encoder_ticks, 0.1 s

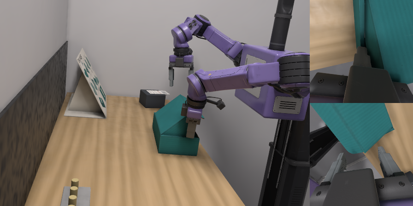R joints 124 38 70 114 -28 -97 30, 400 -91 217, -11 6 -99, 91 -39 -12, 72. L joints 119 60 51 126 -56 -71 61, 398 176 88, -4 -24 -97, -24 -94 25, 0. Torso joints 776. Base. Camera 719 1364 507, -14 -96 -25, -99 12 11
3459,2483,2841,3344,1725,941,2394,72,3402,2734,2630,3479,1412,1236,2746,0,776,0,0,2048

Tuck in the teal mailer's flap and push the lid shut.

3392,2350,2888,3238,1738,900,2263,72,3399,2734,2630,3477,1411,1238,2743,0,777,0,0,2048
